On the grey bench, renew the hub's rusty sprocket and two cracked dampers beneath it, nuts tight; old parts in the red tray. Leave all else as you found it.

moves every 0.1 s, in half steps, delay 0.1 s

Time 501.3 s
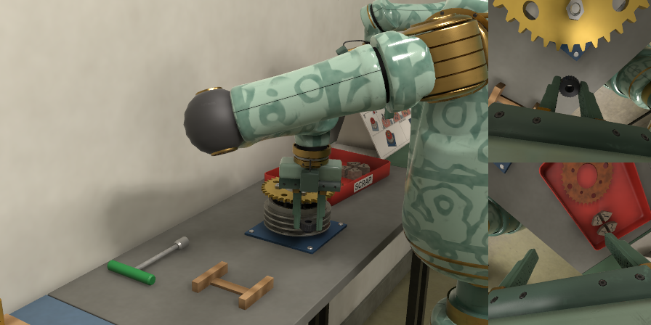C518 R575586614499600500456500590110e644533638 L530617526500600501600500495030e489551467

L495412578502384498500
L494416582502384498500
L494422584500384500500e517424568
L495438580500384500500
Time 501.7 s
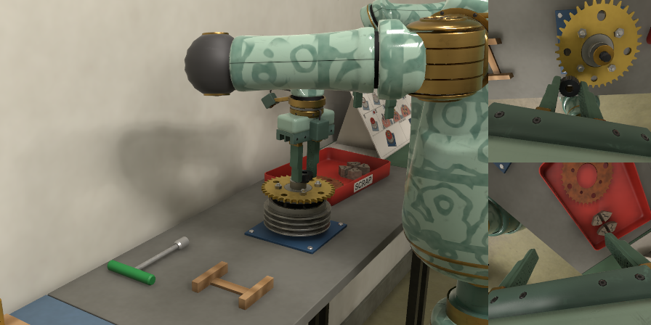C518 R575586614499600500456500590110e644533638 L530601540501600501577499564030e489533482

L494460570502392500500
L497494542502432500500
L498518514502474500500
L500524500
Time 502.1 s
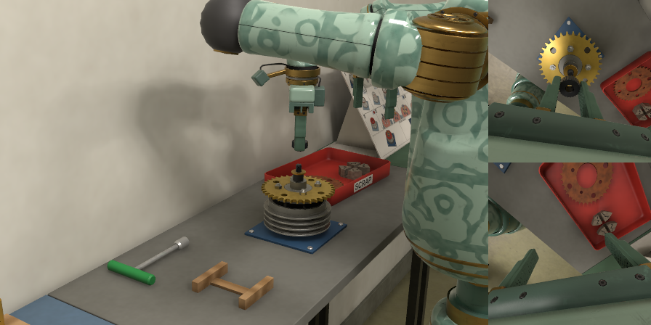C518 R575586614499600500456500590110e644533638 L528590556500600501508499600030e494522494

L500516498
L500508498
hold
hold
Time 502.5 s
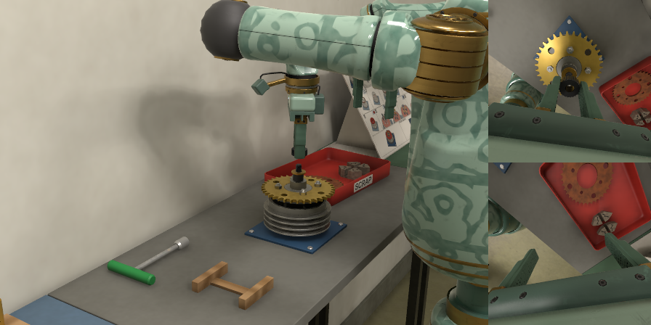C518 R575586614499600500456500590110e644533638 L528594557501600501503499600030e494525494

hold
L500502498
L502504498
L502508498
L500510498
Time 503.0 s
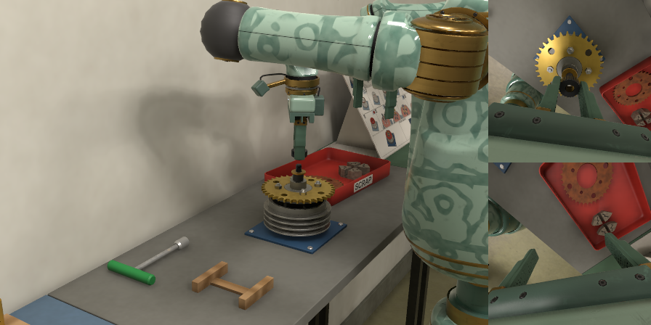C518 R575586614499600500456500590110e644533638 L528595557501600501504499600030e494525494

L500510500
L500508500
L500508500
L500510500
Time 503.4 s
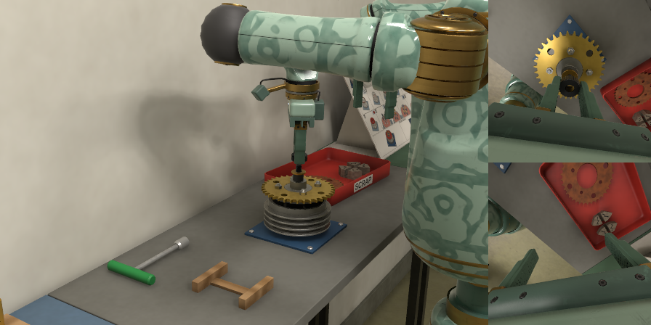C518 R575586614499600500456500590110e644533638 L528598557501600501504499600030e494527494

L502510498
L502510498
L500508500
hold
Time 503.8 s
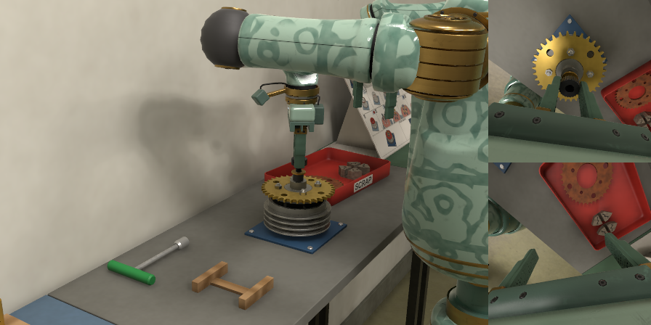C518 R575586614499600500456500590110e644533638 L528600557500600501504499600030e494528494

L502498498
hold
hold
hold
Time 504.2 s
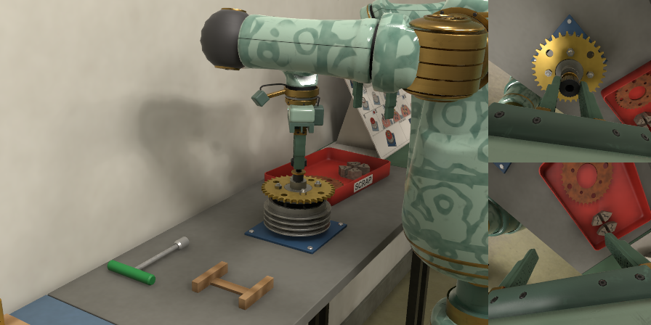C518 R575586614499600500456500590110e644533638 L528600557501600501504499600030e494528494

hold
hold
L502498498498550500500
L502500498498598500500
L502500498500618500500
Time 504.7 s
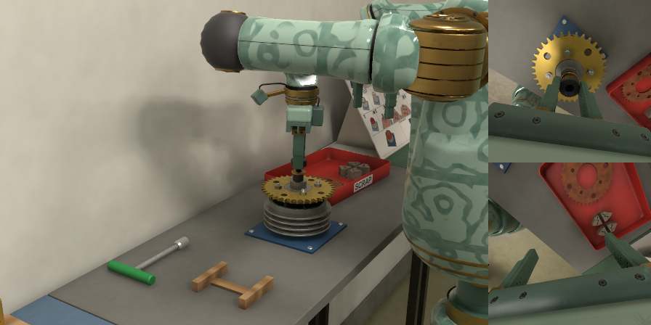C518 R575586614499600500456500590110e644533638 L528600557500600501517499599030e494529494

L502500498500620500500
L502500498498620500500e501538496
L502500498498620500500
L502500498500620500500
